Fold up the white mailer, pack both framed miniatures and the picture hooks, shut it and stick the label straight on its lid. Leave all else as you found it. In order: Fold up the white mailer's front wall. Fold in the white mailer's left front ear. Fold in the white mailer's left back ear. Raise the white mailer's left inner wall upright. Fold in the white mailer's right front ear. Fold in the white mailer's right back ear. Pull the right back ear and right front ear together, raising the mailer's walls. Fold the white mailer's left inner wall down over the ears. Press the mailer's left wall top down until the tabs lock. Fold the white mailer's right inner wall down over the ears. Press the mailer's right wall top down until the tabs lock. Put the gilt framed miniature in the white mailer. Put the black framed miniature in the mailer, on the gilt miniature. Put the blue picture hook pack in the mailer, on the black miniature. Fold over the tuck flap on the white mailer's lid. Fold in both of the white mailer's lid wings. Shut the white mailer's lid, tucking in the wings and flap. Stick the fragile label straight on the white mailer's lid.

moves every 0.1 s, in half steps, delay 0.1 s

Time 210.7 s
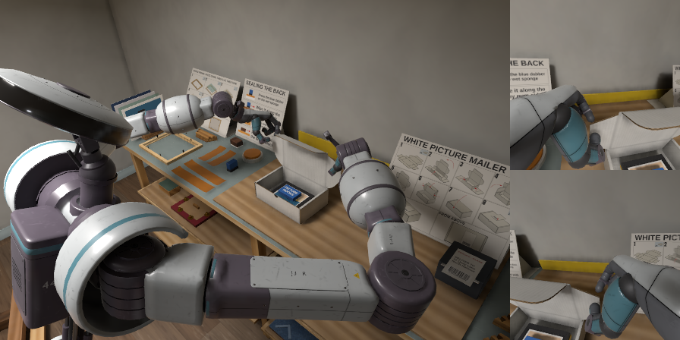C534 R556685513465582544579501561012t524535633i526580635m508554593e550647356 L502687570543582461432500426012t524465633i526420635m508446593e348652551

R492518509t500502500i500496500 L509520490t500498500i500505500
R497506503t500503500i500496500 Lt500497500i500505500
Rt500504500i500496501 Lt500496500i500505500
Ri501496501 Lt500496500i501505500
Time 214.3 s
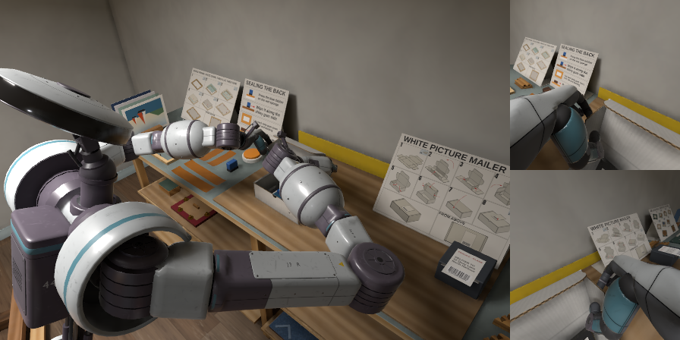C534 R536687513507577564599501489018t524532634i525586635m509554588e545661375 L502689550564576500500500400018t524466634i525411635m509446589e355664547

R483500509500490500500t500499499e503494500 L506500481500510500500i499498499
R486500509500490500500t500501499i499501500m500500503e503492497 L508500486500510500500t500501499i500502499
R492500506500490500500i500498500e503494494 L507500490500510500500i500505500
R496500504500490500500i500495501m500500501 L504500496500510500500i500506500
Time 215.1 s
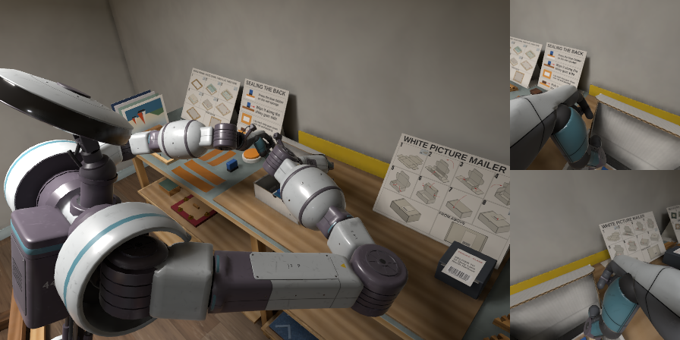C534 R533687514496577563600500506022t524529633i525589635m509554593e547659368 L502689547563577489483500401022t524470633i525411635m508446593e349662548

R519500471501462501500i500496500e511476420 L475500521499538501500
R523500472500460503500e509470422 L476498527499540501500
R527498476500460503500e507470430 L479498532499540499500
R533500479501462501500e505470439 L480500536499538499500
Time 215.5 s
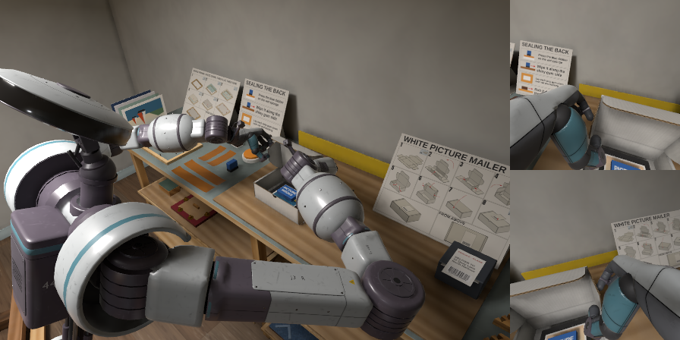C534 R536687509479577560594501533020t524530633i525585635m509554593e549654353 L497689550558577473457500410020t524470633i525414635m508446593e337655548

R537500480501462501500i500500499 L483502539499538499500i500500499
R540498486501464501500i500501500 L489498542500536500500i500498500
R538498489501468501500i500502500 L493500540500532500500i500498500e500476506
R525500493501480501500 L497500527499520499500i500500501
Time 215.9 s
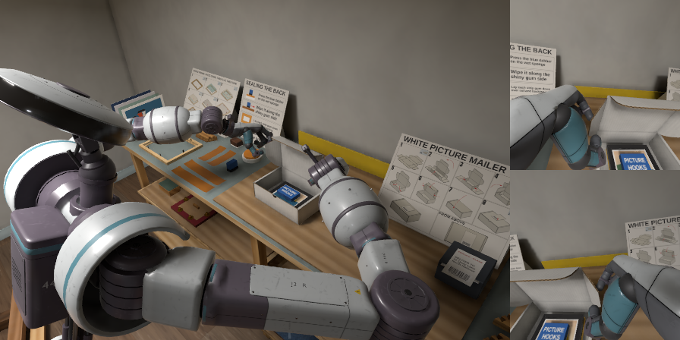C534 R542687505464577552582501557020t524530633i525585635m509554593e550648345 L494689557549577459435500424020t524470633i525413635m508446593e335650549

L498500511499508499500
hold
hold
R500500500
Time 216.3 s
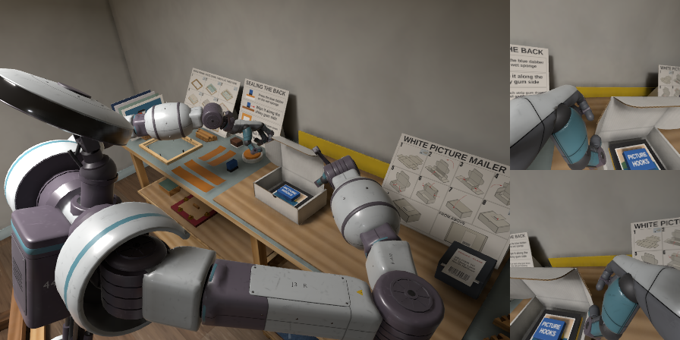C534 R545687504460577550579500561020t524530633i525587635m509554593e550647344 L493689560547576455430500428020t524470633i525414635m508446593e335649549

hold
L500500500
R501500499 L500498497
hold
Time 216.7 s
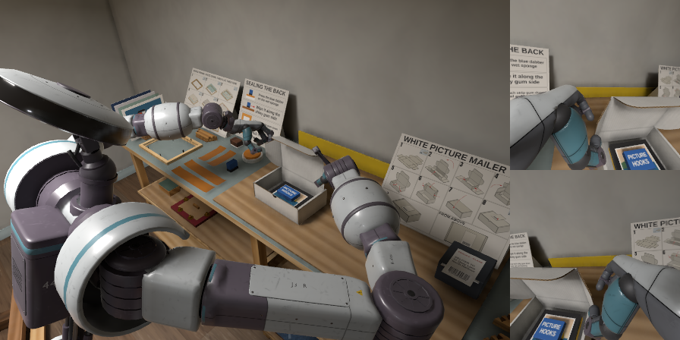C534 R545687504460577550579501561020t524530633i525587635m509554593e550647344 L493689560547576455431500428020t524470633i525414635m508446593e335649549

L500498500
hold
hold
R507498498503494497500t500496500i499504500 L498498509503506497500t500503500i499497500
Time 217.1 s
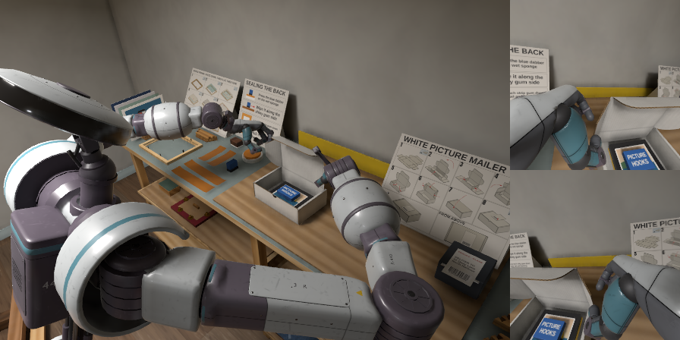C534 R545687504460577550579501561020t524530633i525587635m509554593e550647343 L493689560547576455431500428020t524470633i525414635m508446593e335649549

R515496495504486493500t500493502i499507502 L496496516505512494500t500507501i499493501
R521494495508480488500t496491508i498509507 L497494521511520491500t498509507i498490506
R523492499514474485500t495490513i497508512 L501492520515526487500t496510512i497490511
R523490502515472484500t498491514i497510516e501486490 L505492521515530484500t497510515i497490515
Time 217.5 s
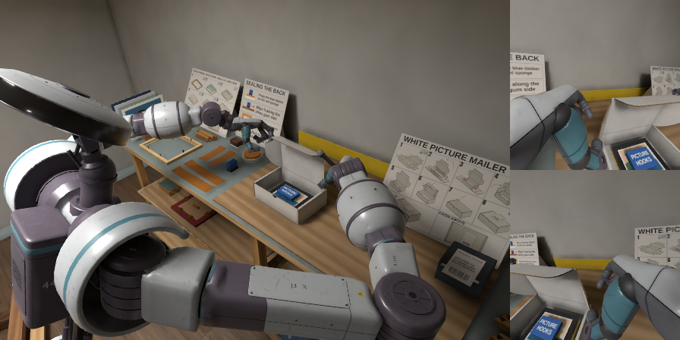C534 R548686503460577549570491571036t521520642i523597643m509554593e550646341 L493688563546577455422510438035t522480640i523403642m508446593e335650549

R520488505515470481500t501491511i499506511 L508490518515530484500t499510513i499494512
R517488508515468481500t503491506i500508505 L511490515516532482500t502510507i500491506
R513490509516468482500t501489503i500511501 L512492511518532484500t502509503i500490502
R510488512516470482500t503489501i500513501 L513490507518532484500t501511501i500488501
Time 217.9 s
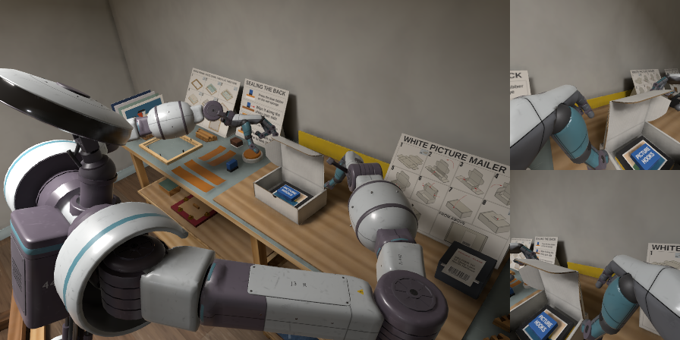C534 R552684505459578548550474583054t523507653i521609654m509554593e550645342 L495685567544577454413526459055t522493653i521390654m508446593e339656548

R506488514516470482500t502490500 L514486502516532482500t500509500i500492500
R502488515515468481500t498495500 L514488499516532482500t499506500i500496500
R496488516515468481500t497498500 L515490498516532485500
R495488517515468481500 L517488494516532485500t499501500
